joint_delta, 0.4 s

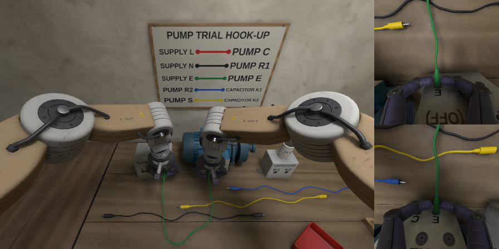R joints 91 -7 -125 59 -57 11 72, 467 -82 819, 11 0 -99, 0 100 0, 12, tips 0 -15 129, 0 13 130. L joints 91 -9 -126 52 -59 18 67, 470 86 825, 5 0 -100, 0 100 0, 13, tips 0 16 129, 0 -13 130. Torso joints 512. Base. Head 0 40. Camera 104 0 1393, 76 0 -65, 0 -100 0

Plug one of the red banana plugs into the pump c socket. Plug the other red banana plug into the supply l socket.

R537525532561469491529507t500498500i500504500 L539528538569469485528506t500502500i500496500 B500500500
